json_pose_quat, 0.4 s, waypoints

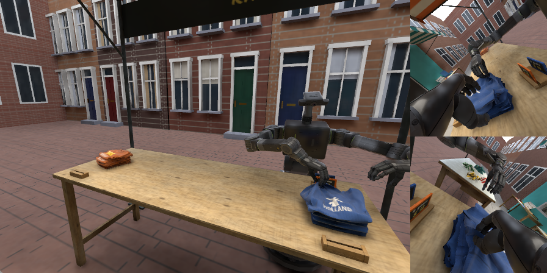R 587 33 120, 4 22 -97, 20 95 22, 0, tips 16 43 122, 21 59 125, 4 56 125, -12 53 122, -28 55 109. L 599 256 175, 2 -43 -90, -5 90 -43, 59, tips 15 -10 124, 21 -84 125, 4 -84 125, -12 -85 122, -28 -87 110. Base. Camera 1588 -155 545, -90 -38 -22, -39 92 0
{"right": {"position": [0.587, 0.033, 0.120], "rotation": [0.011, 0.104, 0.988, 0.112], "gripper": 0.000, "thumb": [0.016, 0.043, 0.122], "index": [0.021, 0.059, 0.125], "middle": [0.004, 0.056, 0.125], "ring": [-0.012, 0.053, 0.122], "little": [-0.028, 0.055, 0.109]}, "left": {"position": [0.599, 0.256, 0.175], "rotation": [0.004, -0.027, 0.975, -0.222], "gripper": 0.059, "thumb": [0.015, -0.010, 0.124], "index": [0.021, -0.084, 0.125], "middle": [0.004, -0.084, 0.125], "ring": [-0.012, -0.085, 0.122], "little": [-0.028, -0.087, 0.110]}, "base": [0.000, 0.000, 0.000]}

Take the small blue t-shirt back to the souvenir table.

{"right": {"position": [0.637, 0.111, 0.200], "rotation": [0.016, 0.178, 0.982, 0.069], "thumb": [0.017, 0.053, 0.118], "index": [0.020, 0.050, 0.122], "middle": [0.004, 0.052, 0.123]}, "left": {"gripper": 0.060, "thumb": [0.015, -0.009, 0.124]}}
